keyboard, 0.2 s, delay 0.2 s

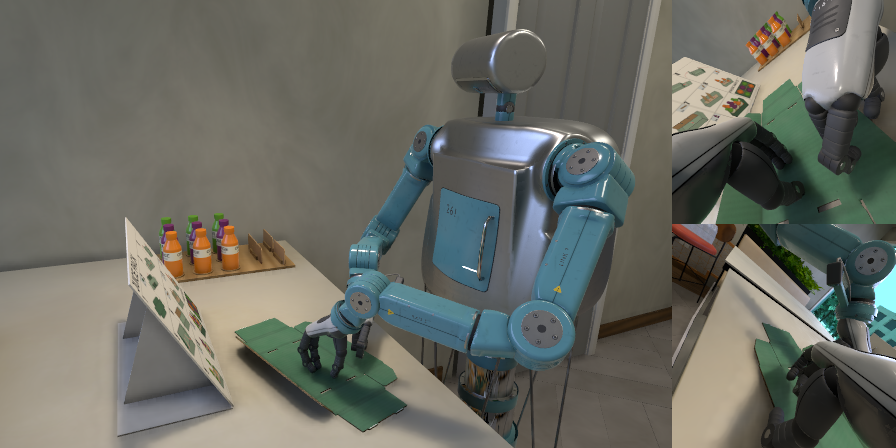R 67 550 911, -2 98 -20, -17 -20 -97, 27, tips 15 18 107, 16 76 108, 6 43 74. L -12 541 846, 0 100 -1, 81 0 -59, 29, tips 16 -25 124, 20 -67 125, 4 -69 125. Base. Camera 1408, 1 27 96, 100 -2 0

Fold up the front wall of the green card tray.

R> x15 thumb 0 -1 0 L> d1 f4 z2 thumb -1 1 -1 index 0 -1 0
